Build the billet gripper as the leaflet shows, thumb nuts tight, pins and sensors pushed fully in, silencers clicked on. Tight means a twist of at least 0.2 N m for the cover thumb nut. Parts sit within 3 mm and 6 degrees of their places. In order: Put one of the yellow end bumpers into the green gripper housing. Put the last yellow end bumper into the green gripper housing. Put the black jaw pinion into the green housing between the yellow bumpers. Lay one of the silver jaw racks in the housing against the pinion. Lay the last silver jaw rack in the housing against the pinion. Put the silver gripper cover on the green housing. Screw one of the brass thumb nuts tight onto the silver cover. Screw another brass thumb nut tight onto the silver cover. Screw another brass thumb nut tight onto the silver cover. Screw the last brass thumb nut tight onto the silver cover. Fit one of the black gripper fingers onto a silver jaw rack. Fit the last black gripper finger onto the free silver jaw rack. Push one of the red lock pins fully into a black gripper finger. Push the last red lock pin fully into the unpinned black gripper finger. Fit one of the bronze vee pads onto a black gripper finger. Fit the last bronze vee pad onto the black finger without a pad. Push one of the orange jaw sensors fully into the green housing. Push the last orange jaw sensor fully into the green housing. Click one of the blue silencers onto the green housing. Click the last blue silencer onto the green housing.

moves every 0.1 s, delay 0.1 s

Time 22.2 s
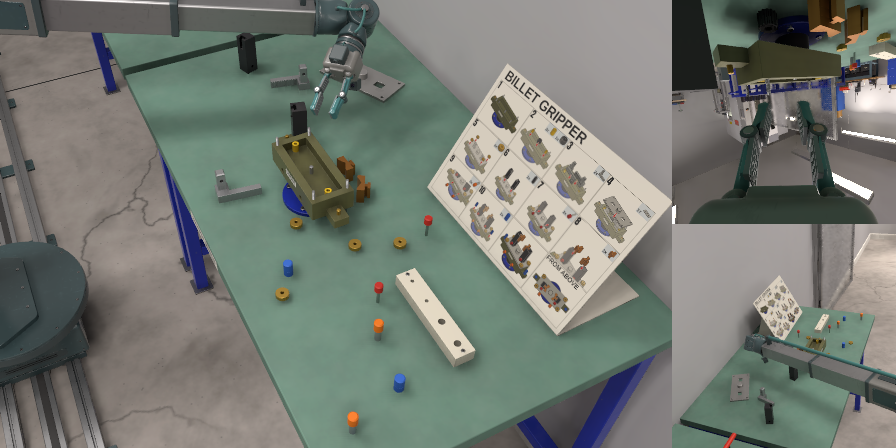C546 R495725546465540415592495460031e490699592

R500543501499501503500
R500542500500502501500
R500537500
R500527500
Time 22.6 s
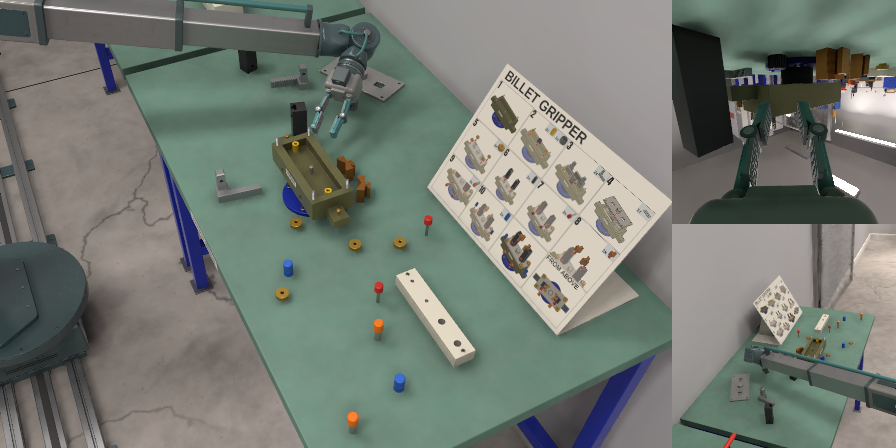C546 R495740547463537415592500460031e492714593

R500518500
R500509500
R500504500
hold
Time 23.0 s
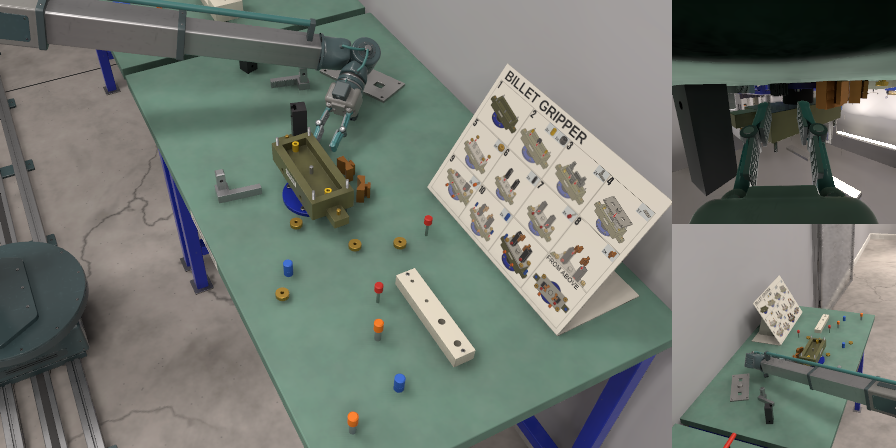C546 R495747547463538415591500460031e492721593

hold
hold
R498501498
R495503495499501500503
R492506490499502500500
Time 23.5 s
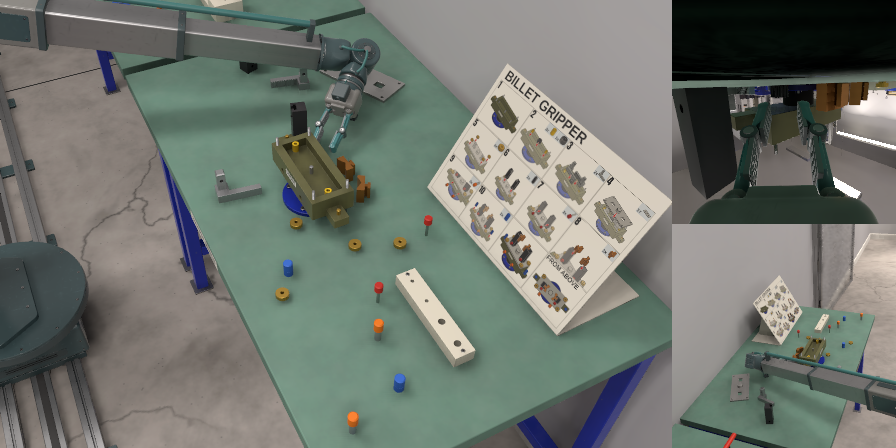C546 R495748547463538415591500460031e492721593

R490507487499502501500
R490507485
R491506485500501500500
R493505485
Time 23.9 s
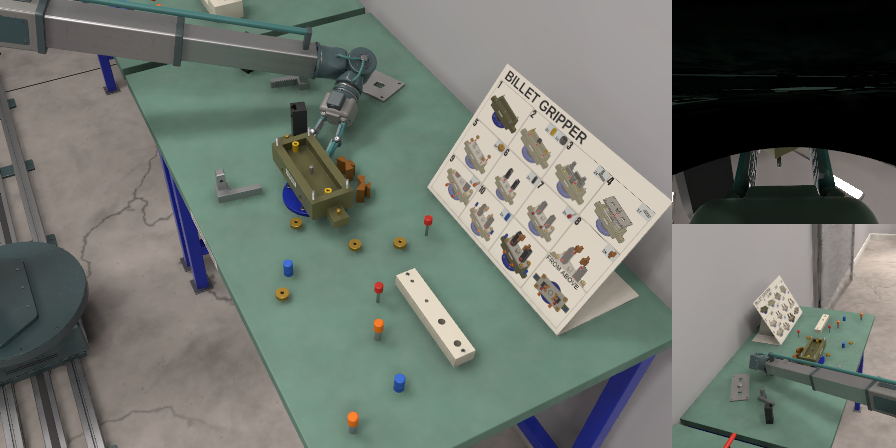C546 R492750543461537416591500458034e490724589

R493504485
R494503488
R496502491
R498501495
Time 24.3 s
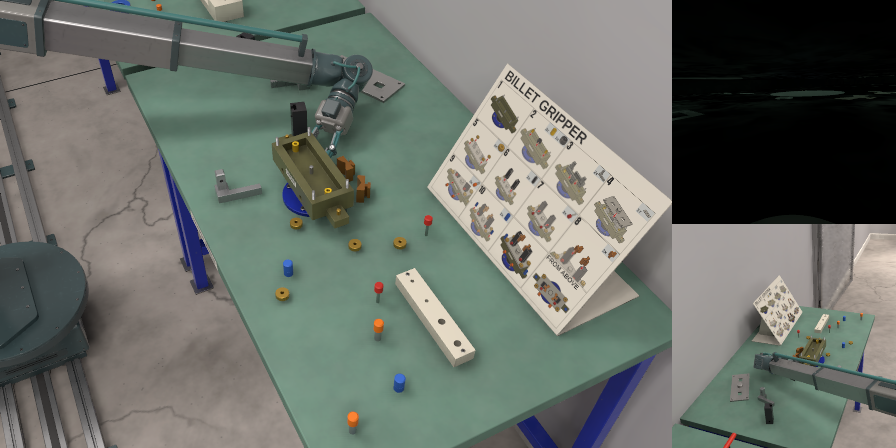C546 R489752537460537416590500457034e487725584

hold
hold
R500500500500500500481
hold
hold
